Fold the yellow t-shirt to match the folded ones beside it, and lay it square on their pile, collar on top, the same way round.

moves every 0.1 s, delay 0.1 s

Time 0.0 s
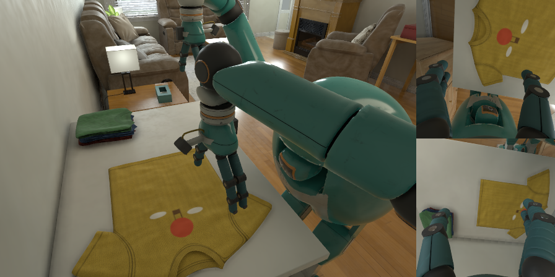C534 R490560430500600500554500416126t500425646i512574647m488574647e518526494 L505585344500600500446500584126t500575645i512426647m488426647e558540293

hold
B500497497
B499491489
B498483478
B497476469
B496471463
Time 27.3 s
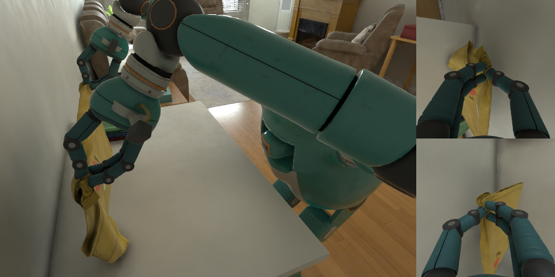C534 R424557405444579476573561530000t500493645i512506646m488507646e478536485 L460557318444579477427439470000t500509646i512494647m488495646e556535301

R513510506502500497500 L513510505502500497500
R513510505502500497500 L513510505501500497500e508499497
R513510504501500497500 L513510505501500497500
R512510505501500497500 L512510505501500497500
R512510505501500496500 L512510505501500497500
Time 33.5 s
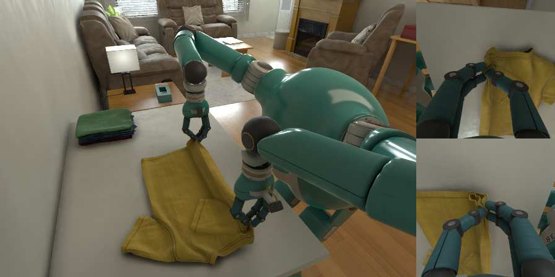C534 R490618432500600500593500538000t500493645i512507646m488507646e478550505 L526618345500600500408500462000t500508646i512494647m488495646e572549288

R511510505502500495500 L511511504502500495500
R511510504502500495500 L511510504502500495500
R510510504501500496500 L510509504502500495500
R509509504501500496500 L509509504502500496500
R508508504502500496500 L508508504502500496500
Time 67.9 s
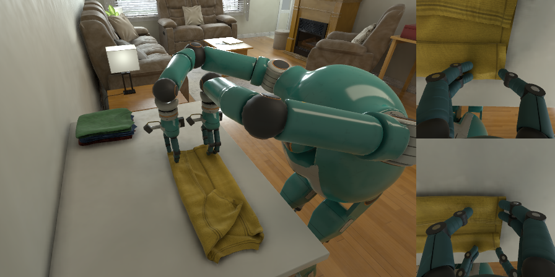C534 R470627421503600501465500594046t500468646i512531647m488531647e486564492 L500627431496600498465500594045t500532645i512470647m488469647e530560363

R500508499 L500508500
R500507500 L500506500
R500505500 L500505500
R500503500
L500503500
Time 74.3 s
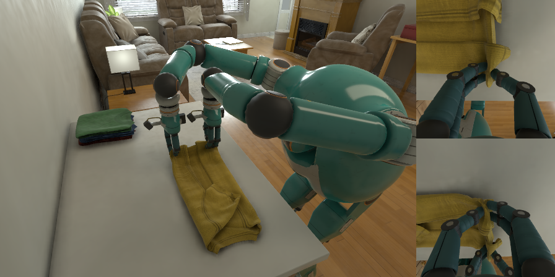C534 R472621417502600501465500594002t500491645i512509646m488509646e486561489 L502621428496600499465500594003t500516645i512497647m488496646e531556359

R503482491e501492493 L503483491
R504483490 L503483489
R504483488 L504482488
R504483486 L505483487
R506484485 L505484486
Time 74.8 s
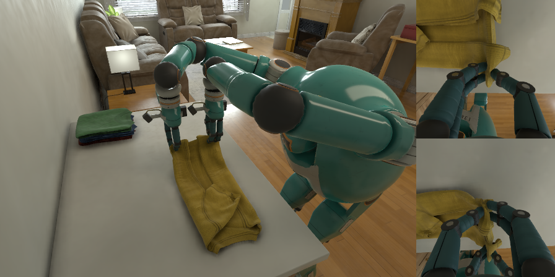C534 R473612412502600501465500594002t500491645i512509646m488509646e486557485 L504612422496600499466500594003t500516645i512497647m488496646e534550354

R506485484 L505485485
R506487483 L506487484
R506489483 L506489483
R506489482 L506489481
R507490480501500501500 L507489480501500499500
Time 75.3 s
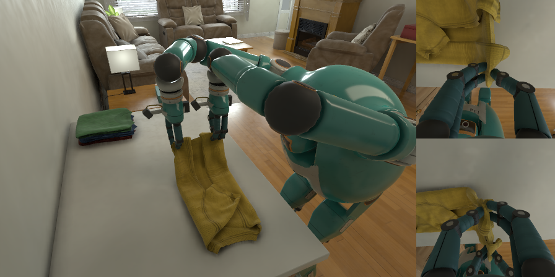C534 R477604403502600501465500594002t500491645i512509646m488509646e487554476 L507604414496600499466500594003t500516645i512497647m488496646e538546346

R508491478 L508490478
R508491477 L508492477501500500500
R508493477501500500500 L509493477
R508494477 L509494477
R508496477501500501500 L508496477501500500500
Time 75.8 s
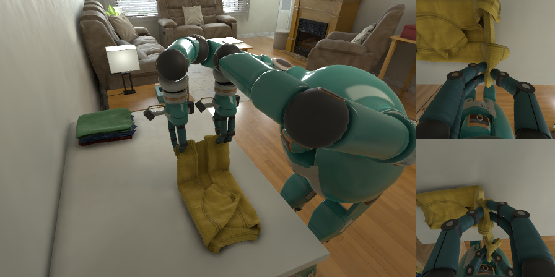C534 R481599392501600502465498594002t500491645i512509646m488509646e489551463 L511599402496600500465498594003t500516645i512497647m488496646e544545334

R508498477e508494477 L508498477
R508501477 L508501477501500500500
R509502477500500500500 L508503477
R508505477501500500500 L508505476e516502479
R508506477501500501500 L508506477501500501500
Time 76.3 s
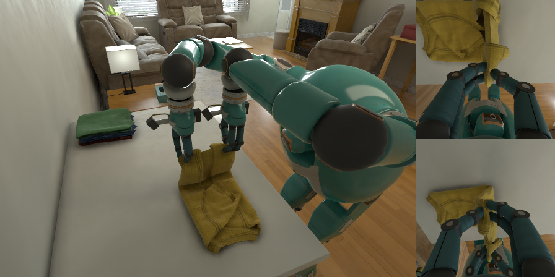C534 R486598378501600504465497594002t500491645i512509646m488509646e494550448 L516599389495600502465496594003t500516645i512497647m488496646e553546320

R508508477 L508507478
R508509478 L508508478
R507509480501500500500 L507509480
R507509481 L507509481501500500500
R506509482500500501500 L507509483
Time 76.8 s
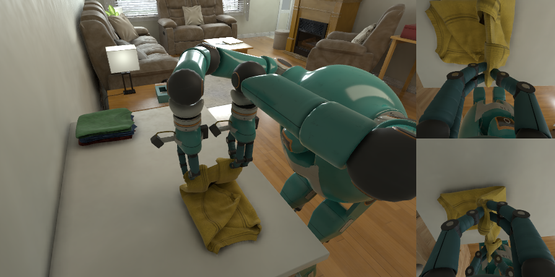C534 R490603366500600506465494593002t500491645i512509646m488509646e499553435 L520603377494600503465495594003t500516645i512497647m488496646e562550309

R506510484500500501500 L506510484
R505511486 L505511486
R505512487 L505512486501500500500
R504512487501500500500 L504512487
R504513488 L504513488
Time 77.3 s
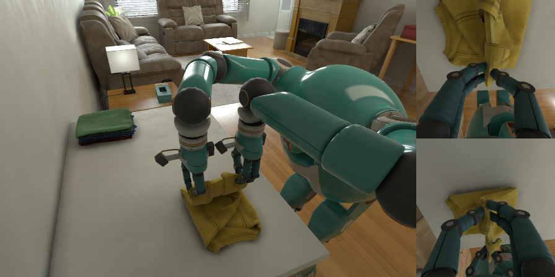C534 R493608359500600506465494593002t500491645i512509646m488509646e502556429 L523608369494600505465494594003t500516645i512497647m488496646e567553304

R504514490 L504513490
R503514491500500501500 L504513490e510503493
R503513491 L503513491
R503512491 L503512492501500501500
R503511493 L503512493
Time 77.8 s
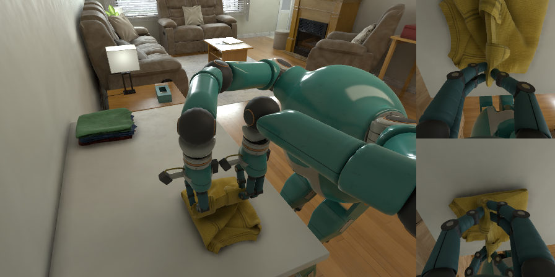C534 R495615353499600508465493593002t500491645i512509646m488509646e506561422 L525615364494600505465493594003t500516645i512497647m488496646e572556300

R502511494 L503512494
R502510495 L502510495
R501509496 L501508496
R501505497 L501505497
hold
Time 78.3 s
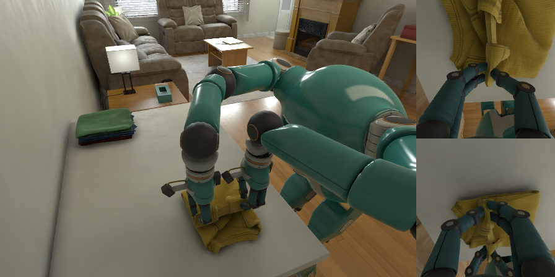C534 R496621350499600507465493593002t500491645i512509646m488509646e508564419 L526621360493600506465492594003t500516645i512497647m488496646e575559298

R500500500
R500500500501500500500
hold
hold
hold
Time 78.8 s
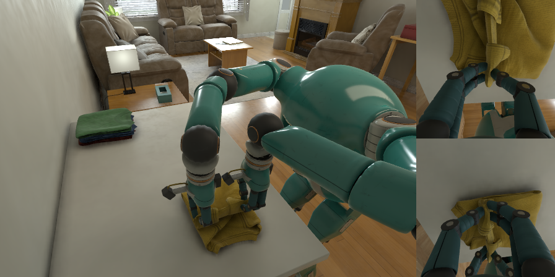C534 R496622350499600508465492593002t500491645i512509646m488509646e509565418 L526621360493600506465492594003t500516645i512497647m488496646e575559298

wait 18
Rt500520489i500484493m500484493 Lt500478490i500518491m500515492
Rt500508495i500495497m500495497 Lt500489495i500505496m500503497
Rt500489500i500512500m500512500 Lt500506499i500484499m500484500
Rt500478500i500519500m500519500 Lt500516500i500474499m500475500
Rt500476501i500523501m500522501 Lt500519501i500475500m500475500
Rt500485500i500515500m500514500 Lt500513501i500482500m500484500
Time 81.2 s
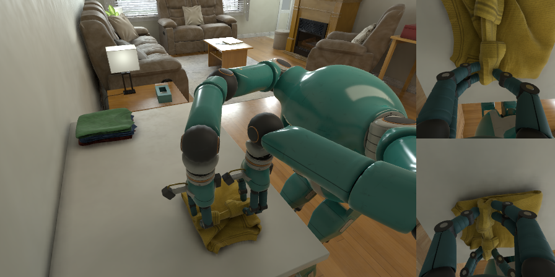C534 R496621350499600508465492593028t500477645i512521646m488522646e509565418 L526621360493600506465492594028t500525645i512480646m488479646e575559298

Ri500507500 Lt500505500i500492500m500493500
Rt500499500i500501500m500502500
Lt500499500
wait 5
R500500501499500500500 L500500501
R500500502496500498500 L499500502497500499500
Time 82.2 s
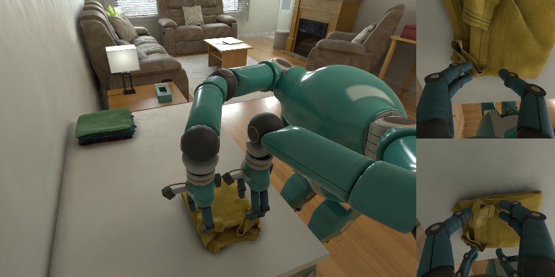C534 R496621350499600508465492593048t500467645i512531647m488532647e509565418 L526621360493600506465492594046t500532645i512468646m488469646e575559298

R499499502494500497500 L497499503494500498500
R499500502494500497500 L497499504493500497500
R500500502494500496500 L498499503493500497500
R501500502493500496500 L498500502493500497500
R500500502493500497500 L498500502493500498500
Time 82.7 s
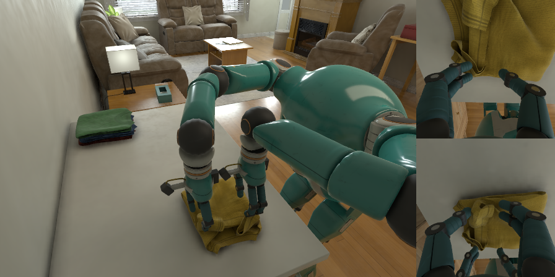C534 R496621350504600499465502594048t500467645i512531647m488532647e503564425 L526621361497600496465502594046t500532645i512468646m488469646e568558302

R500500501493500497500 L499500502492500498500
R500500500492500496500 L500500501492500497500
R500501500491500496500 L500501500491500496500
R500502500491500496500 L500502499491500496500
R500501499491500497500 L500502499492500497500
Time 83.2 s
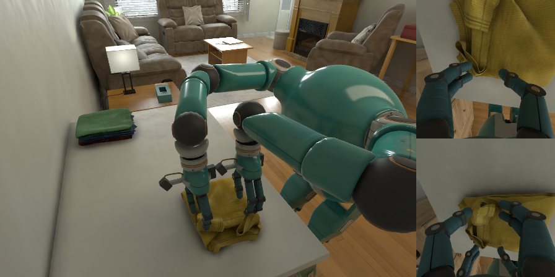C534 R497621350510598484466518592048t500467645i512531647m488532647e496566434 L525621361503598482466518592046t500532645i512468646m488469646e560556308

R501501497492500497500 L502501498492500498500e490495511
R503500494494500497500 L503499494493500498500
R504499491495500498500 L504499491495500498500
R506499487495500499500 L505499487495500498500
R506499485495500498500 L506499485495500498500
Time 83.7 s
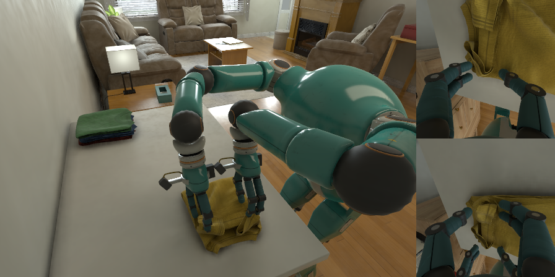C534 R498621348515595472467532589048t500467645i512531647m488532647e493569439 L526621359507595469467532589046t500532645i512468646m488469646e556555312

R506499485495500498500 L506499485496500498500
R506500485496500499500 L506499486496500499500
R506500486 L506500486
R506500486 L506500485
R507500486 L506500485
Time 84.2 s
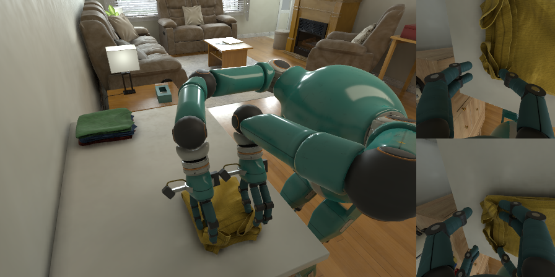C534 R501621340517592465468539586048t500467645i512531647m488532647e495571434 L530621351510592462468539586046t500532645i512468646m488469646e560555309

R506500486 L506500486
R505500486 L505500487
R505500486 L505500486e513496493
R506499486 L506499485e515498491
R506498487 L506498486e514499492
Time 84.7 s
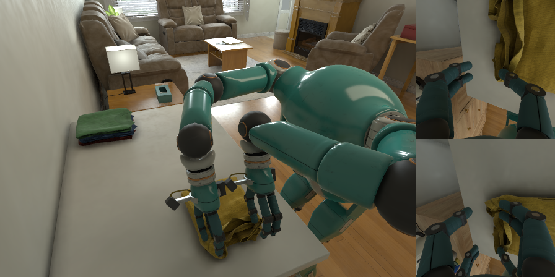C534 R504621332517592465468539586048t500467645i512531647m488532647e501571427 L533621343510592462468539586046t500532645i512468646m488469646e567554304

R504497489 L505498490
R502494493501500500500 L503495494501500500500
R501490496502500501500 L501490496502500500500
R501486497503500501500 L501485497503500501500
R501483498503500501500 L501483498504500501500
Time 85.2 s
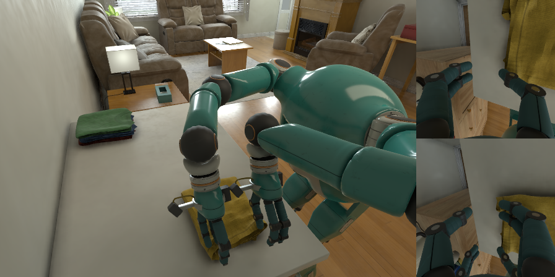C534 R506618327517593467468537587048t500467645i512531647m488532647e506570420 L535618338509593464468537587046t500532645i512468646m488469646e573553300

R501484500504500502500 L500483500504500501500
R499484502506500503500 L498484502505500502500
R497485505507500503500 L497485505507500503500
R496485508507500503500 L496485508508500503500
R495485512508500503500 L495485512508500503500
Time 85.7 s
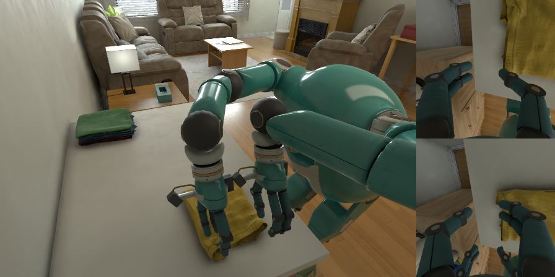C534 R506610328513596475466528590048t500467645i512531647m488532647e514564415 L534610339506596473467528590046t500532645i512468646m488469646e579551299

R494485515508500503500 L494486515507500503500
R493486517507501502500 L493486517507500502500
R492486519507500502500 L492486519507500502500
R492488518507500502500 L492488518506500502500e495493505
R496493511 L496493511504500502500
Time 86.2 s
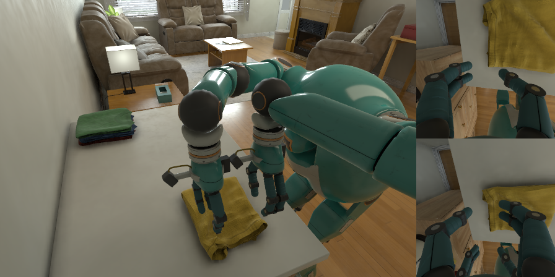C534 R502602336509599488465514593048t500467645i512531647m488532647e517558414 L531602348501599486466514593046t500532645i512468646m488469646e579549300

hold
R500500500
hold
hold
R498500504 L498500505
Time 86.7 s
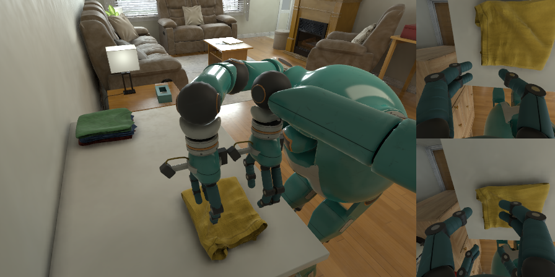C534 R501600339508599492465510593048t500467645i512531647m488532647e516557415 L530600350499599489466510593046t500532645i512468646m488469646e579547300

R497500509 L496500510
R495501514 L495501514
R494501516 L495501516
R493502518 L494501518
R493502519 L493502519
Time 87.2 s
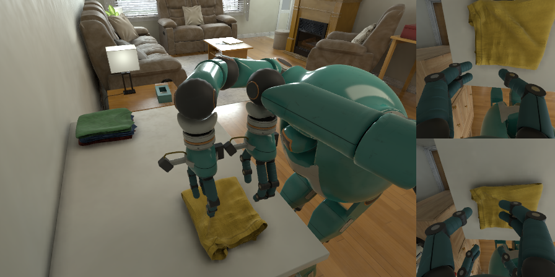C534 R499600345507599492465510593048t500467645i512531647m488532647e509556421 L528600356499599489466510593046t500532645i512468646m488469646e574547303

R493503520 L493503520
R493504521 L493504521
R493505521 L493504522e481496517
R492505521 L493505522e482496517
R492506521 L493506522500500499500
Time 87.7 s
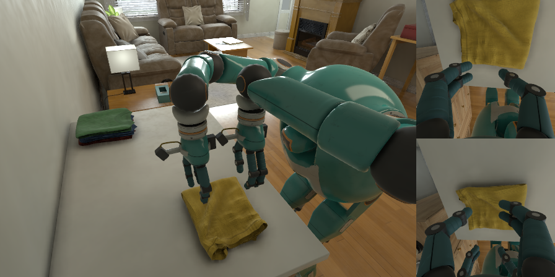C534 R495602355507599492465510593048t500467645i512531647m488532647e499556433 L524602367500599489466510593046t500532645i512468646m488469646e564546310

R493507521 L493507521
R493507520e489501523 L493508521
R493507519e491499522 L494508520
R494508518499500500500 L494508519
R495510517 L494509518
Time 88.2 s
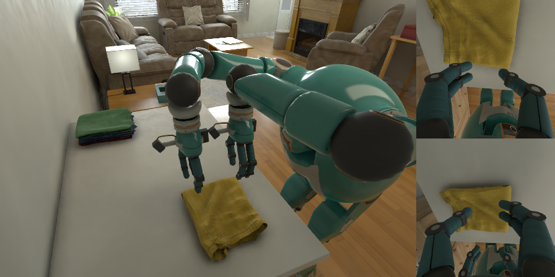C534 R491606367507599491465511593048t500467645i512531647m488532647e492556445 L520606378501599489466511593046t500532645i512468646m488469646e554546319

R495511516 L494511517499500500500
R496513515 L495514515
R496514514 L496515514
R496515512 L497515513
R497515510 L497514511
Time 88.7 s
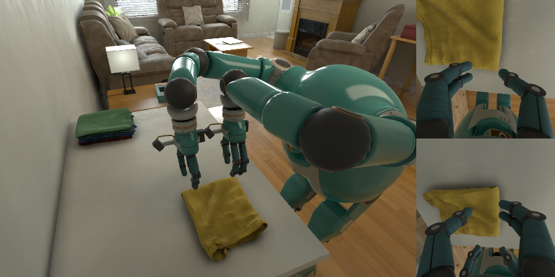C534 R489612375507599491466511593048t500467645i512531647m488532647e488559455 L517612387501599488466512593046t500532645i512468646m488469646e546549326

R498514508 L497514509501500500500
R498512507 L498512507
R498510506 L499510506
R499505503
L499501501
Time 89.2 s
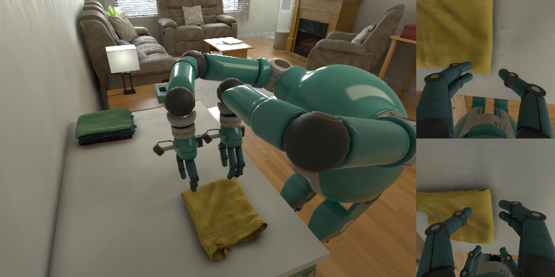C534 R487619379507599491465511593048t500467645i512531647m488532647e486563459 L516619392501599489466511593046t500532645i512468646m488469646e542552330

hold
L500500500
hold
R500502501 L500502500
R499504501 L500504500
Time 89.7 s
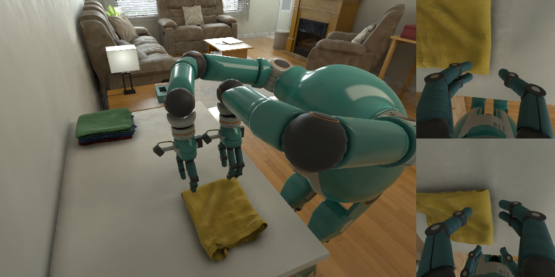C534 R487619380507599491466511593048t500467645i512531647m488532647e486563459 L516619392501599489466511593046t500532645i512468646m488469646e542553330

R499506502 L500506501e499500502
R499507502 L500507501
R500509502 L500508501
R500509501 L500509501
R500509500 L500510500
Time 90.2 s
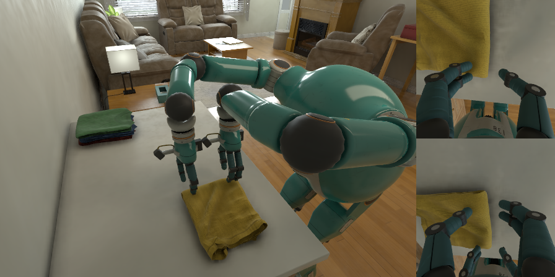C534 R487623381507599491466511593048t500467645i512531647m488532647e486565460 L516623393501599489466511593046t500532645i512468646m488469646e542553330

R499510500 L500510500
R500510500 L500510500
R500509500 L500510500
R500508500 L500509500
R500508500 L500508500
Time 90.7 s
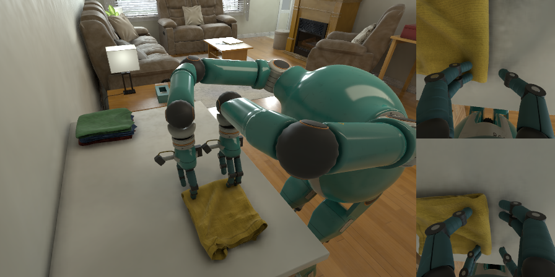C534 R487628381507599491466511593048t500467645i512531647m488532647e485568460 L516629393501599489466511593046t500532645i512468646m488469646e541557331

R500507500 L500506500
R500506500t500501500 L500505500
Lm500501500
Li500501500
hold
Li500501501m500501501
Rt500504500i500496500m500496500 Lt500496500i500504500m500504500
Rt500505500i500495500m500495500 L500502499t500495500i500505500m500505500
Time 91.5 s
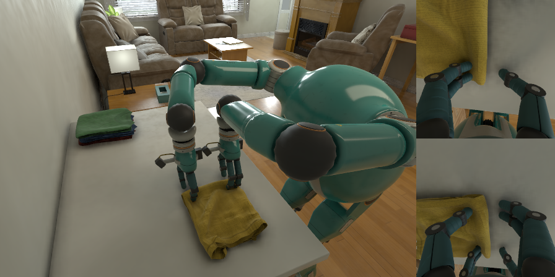C534 R487630381507599490466511593047t500468645i512531647m488532647e485569460 L516630393501599488466511593046t500532645i512469646m488468646e540558331

R500503499m500495500 Li500505500m500505500
Rt500505500i500495500m500495500 L500502499t500495500i500505500m500505500
R500502500t500505500i500495500m500495500 L500502499t500495500i500505500
R500502500t500505500i500495500m500495500 Li500505500m500505500
R500502500t500505500i500495500m500495500 L500502499t500495500i500505500
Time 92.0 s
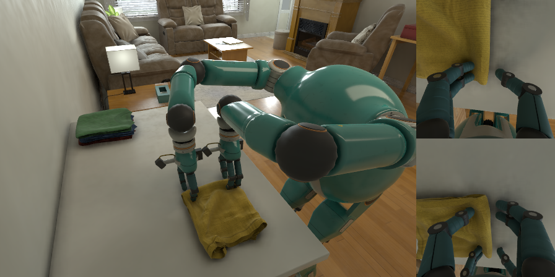C534 R487630380507599490465512593036t500472645i512525646m488525647e485569460 L516630392501599488466511593035t500525645i512473646m488472646e540558330

R500502500t500505500i500495500m500495500 Lt500496500i500505500m500504500
R500502500t500505500i500495500m500495500 Lt500496500i500505500m500505500
R500502500t500505500i500495500m500495500 L500502500t500496500i500505500
R500502500t500506500i500495500m500495500 L500502499t500496500i500505500m500504500
Rt500506500i500495500m500495500 L500502499t500496500i500505500m500505500
